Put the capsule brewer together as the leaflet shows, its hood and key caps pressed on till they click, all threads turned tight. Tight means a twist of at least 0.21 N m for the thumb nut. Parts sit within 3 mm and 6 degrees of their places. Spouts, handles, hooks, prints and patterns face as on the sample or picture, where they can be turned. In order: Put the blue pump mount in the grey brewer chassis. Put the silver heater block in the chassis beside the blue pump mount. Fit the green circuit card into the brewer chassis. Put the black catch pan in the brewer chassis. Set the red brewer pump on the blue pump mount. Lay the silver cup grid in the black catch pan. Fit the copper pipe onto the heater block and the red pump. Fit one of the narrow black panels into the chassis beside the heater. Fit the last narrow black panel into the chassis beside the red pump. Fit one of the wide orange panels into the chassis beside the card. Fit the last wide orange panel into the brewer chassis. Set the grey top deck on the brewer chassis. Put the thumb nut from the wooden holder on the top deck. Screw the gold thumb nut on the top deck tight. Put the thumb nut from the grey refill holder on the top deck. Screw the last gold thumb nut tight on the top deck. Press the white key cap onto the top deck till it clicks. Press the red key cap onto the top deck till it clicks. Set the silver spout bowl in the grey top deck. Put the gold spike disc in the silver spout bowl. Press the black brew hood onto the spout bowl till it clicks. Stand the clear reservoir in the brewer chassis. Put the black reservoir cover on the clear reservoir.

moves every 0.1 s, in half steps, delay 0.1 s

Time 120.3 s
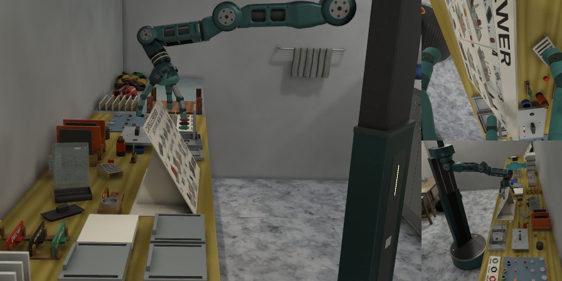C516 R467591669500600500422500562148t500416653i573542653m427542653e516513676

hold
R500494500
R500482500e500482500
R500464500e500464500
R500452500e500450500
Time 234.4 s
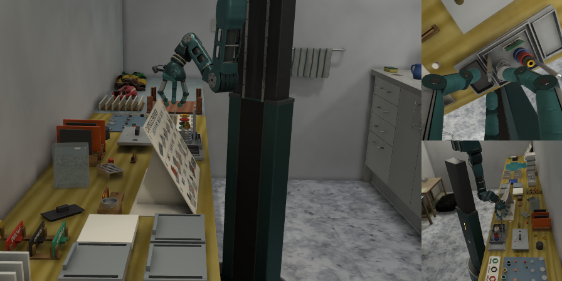C516 R467601754497600505584500554038t500473652i523513652m477514652e516569710

R441518414495464497500
R438528413495462497500
R437532415496462499500t500497500i503502500m497502500
R439534414496462499500t500491500i508505500m492504500
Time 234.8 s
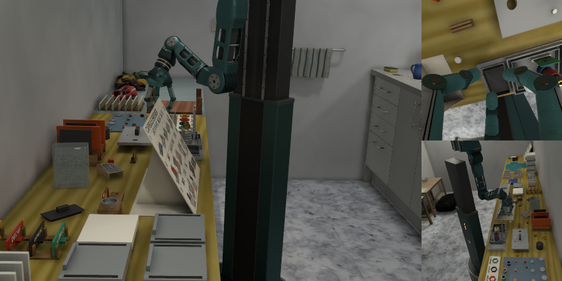C516 R455605735499600503567499574038t500473652i523513653m476514652e515570706

R437536415496462499500t500486500i512507500m488507500
R437538415497462499500t500483500i515509500m485508500
R438536417497462499500t500483500i516509500m484509500
R437536415496460501500t500484500i515509500m485509500
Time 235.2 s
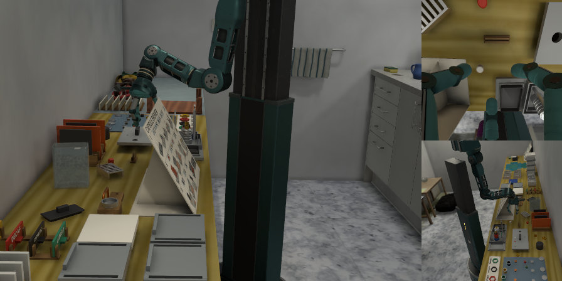C516 R442612716500600501544499590069t500456652i537521653m463521653e510569707

R437538415496462501500
R439538414498462501500
R441538414498462501500
R442542416498464501500
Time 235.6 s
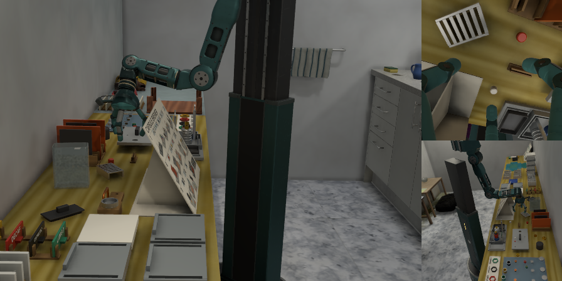C516 R429620697501600500516500599096t500443652i549528653m451528653e499567706

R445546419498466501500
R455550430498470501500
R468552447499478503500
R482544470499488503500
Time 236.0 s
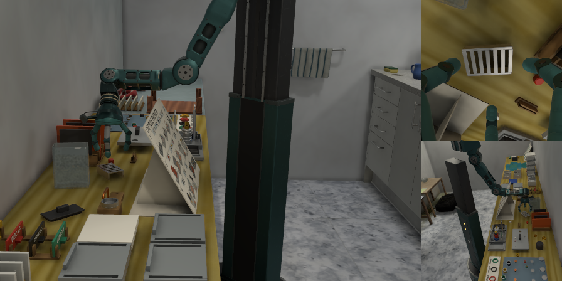C516 R419630681501600500493500600097t500443652i549528653m451528653e483561701

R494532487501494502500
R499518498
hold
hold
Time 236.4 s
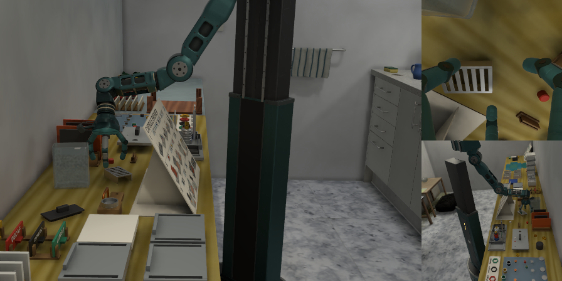C516 R417636678500600500488500599097t500443652i549528653m451528653e478559699

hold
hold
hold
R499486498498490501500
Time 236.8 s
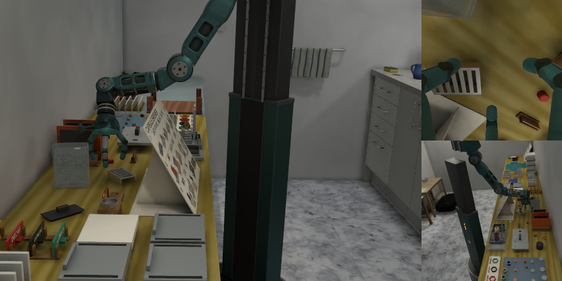C516 R417636679500600500488500599097t500443652i549528653m451528653e478559700

R501472497498478501500
R505474496498464501500
R509484495500454500500t500503500i498499500m502499500
R511492494498448501500t500505500i496498500m504498500
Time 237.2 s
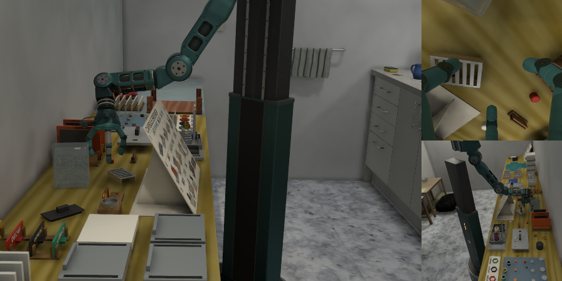C516 R418632678500600499469501595097t500443652i549528653m451528653e477558699

R513498496499444503500t500505500
R515502495499442503500t500504500i496498500m504498500
R515506493499442503500t500506499i492495499m508495499
R515508493497442503500t500501500i498499500m502499500
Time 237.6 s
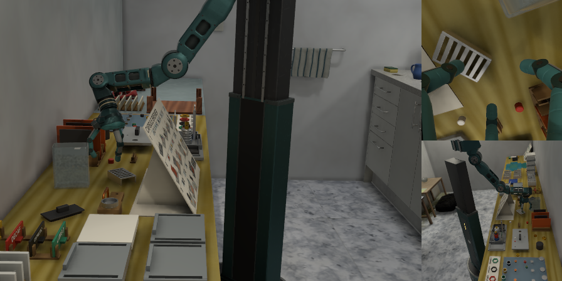C516 R421632677498600497433501574087t500449652i545526653m455526653e473556698

R513506494496440501500
R512506492498440501500
R509506489497442503500
R511508488497442503500
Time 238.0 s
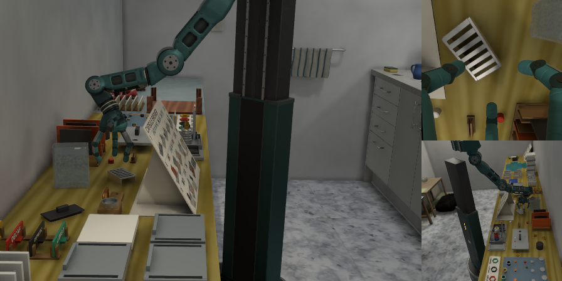C516 R423633675498600494407501538084t500450652i543525653m457525652e469553695

R508506487497442503500
R508504485496440501500
R507502483496440501500
R505500482494442502500
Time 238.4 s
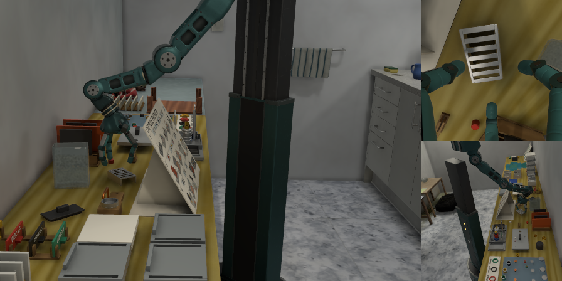C516 R425634672500600491400499495084t500450652i543525653m457525653e467550690

R507500483494442502500
R507498483494442502500
R508496485494442502500
R508494485492442501500
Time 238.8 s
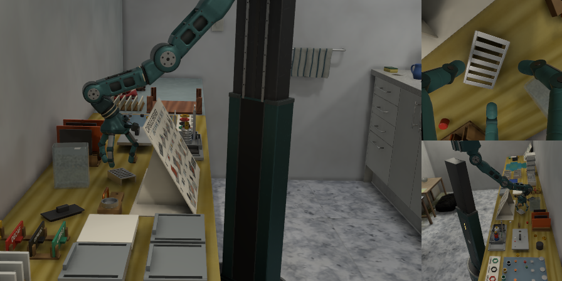C516 R427634668504599487412497453084t500450652i543525653m457525653e466549686

R512494484492442501500
R516494484492442501500
R519494486492444501500
R522496489494454500500
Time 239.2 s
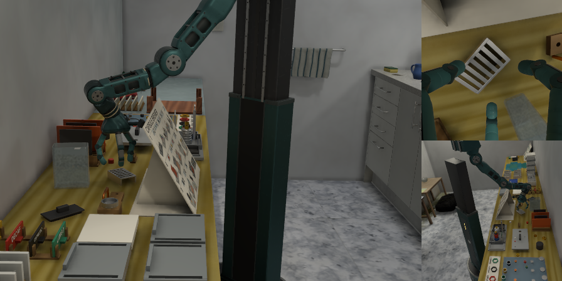C516 R430633665510598484440493420084t500450652i543525653m457525653e470551683

R523500493496464499500
R518510498498478501500
R512516498498488501500
R506512500
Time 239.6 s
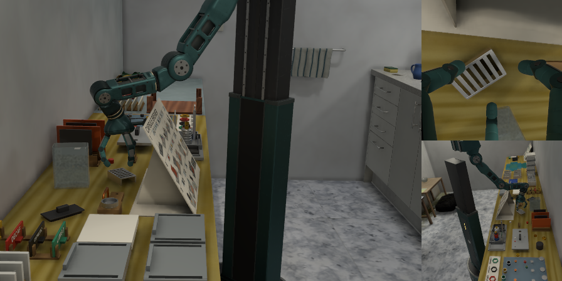C516 R434634664513598484460490409084t500450652i543525653m457525653e476555683

hold
hold
R500516500501502502500
R500532500
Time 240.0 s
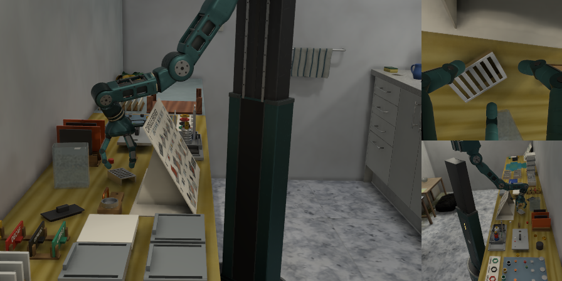C516 R434635664513598483461490409084t500450652i543525653m457525653e477555683

R500538500
R500534500501500502500
R500522500
hold
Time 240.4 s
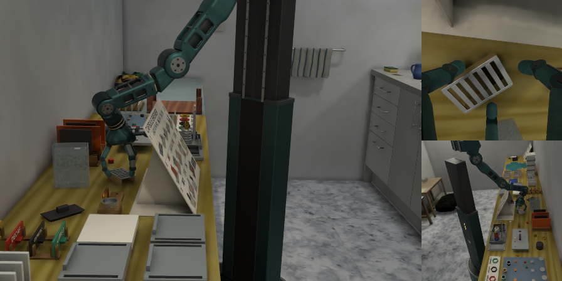C516 R434643664512598484461490409084t500450652i543525653m457525653e474553681

hold
Rt500503500i498499500m502499500
Rt500508500i493496500m507496500
Rt500512500i490494500m510494500
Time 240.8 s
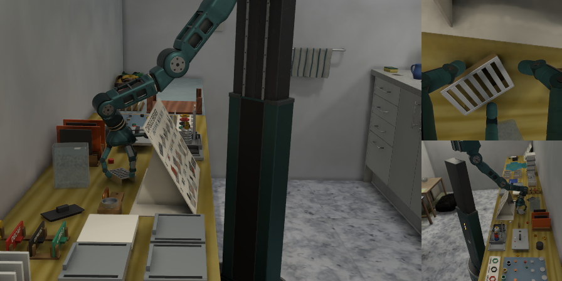C516 R434643664512598484461490409082t500451652i543525653m457525653e473552681

Rt500512500i489494500m510494500
Rt500501500i499499500m501500500
Rt500502499i497498498m506497498
Rt500507498i493496497m512493497
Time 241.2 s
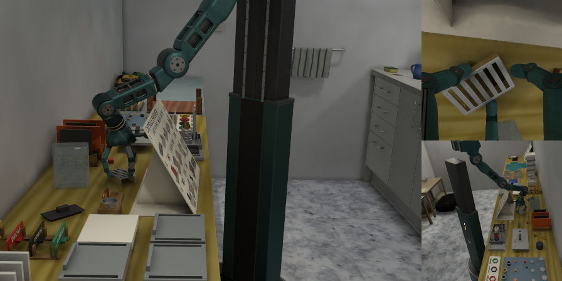C516 R434643664512598484461490409067t500458653i534520653m462522653e473552681

Rt500510497i489494496m514492496
Rt500510498
Rt500514497i493496498m515491496
hold
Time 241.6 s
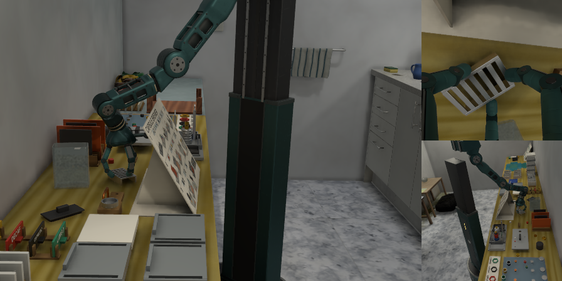C516 R434643664512598484461490409057t500459652i524514649m464521652e473552681

Ri497498500
hold
R500496500
R500486500
R499474503
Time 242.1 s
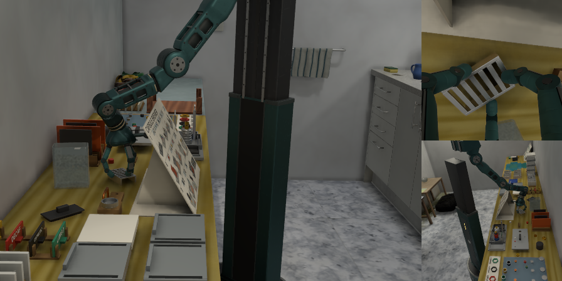C516 R434643664512598484461490409054t500459652i521512649m464521652e473553681

R496464514499494498500
R495458529499486498500
R498456553497476499500
R502456573496468499500
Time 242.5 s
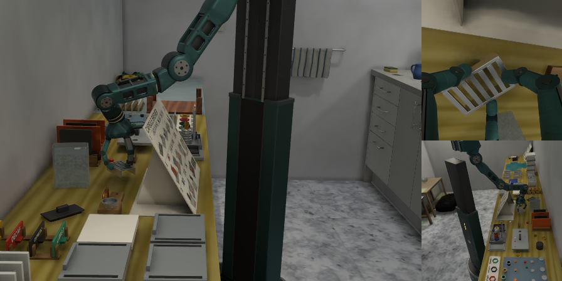C516 R434636667514598484465490407054t500459652i521512649m464521652e477556684

R511460587496464499500
R520464590496464501500
R535468590499466503500
R546474586501468502500
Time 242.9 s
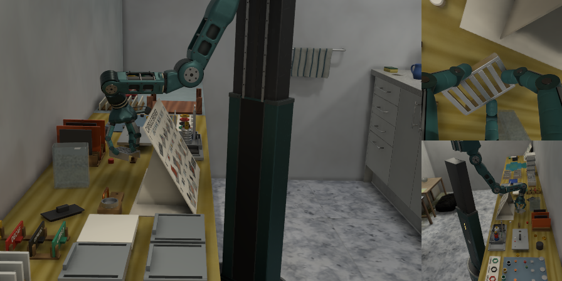C516 R436627684518597485489486402054t500459652i521512649m464521652e487563693

R555482581503470501500
R561486579503472503500
R568492575503474503500
R571496572503474501500
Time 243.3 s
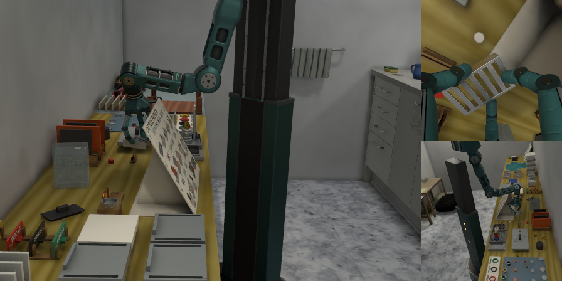C516 R447622703519598489511487402054t500459652i521512649m464521652e504568700

R574498569502474499500
R576498566502474499500
R578500566502474499500
R579504563503474501500
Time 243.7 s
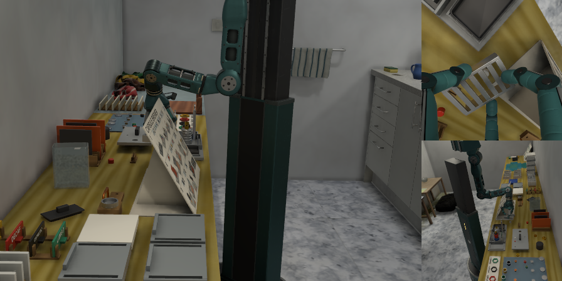C516 R463622718520598494530488405054t500459652i521512649m464521652e523570702

R578508561503476501500
R575514556502476499500
R561524548502480499500
R544532534504486499500
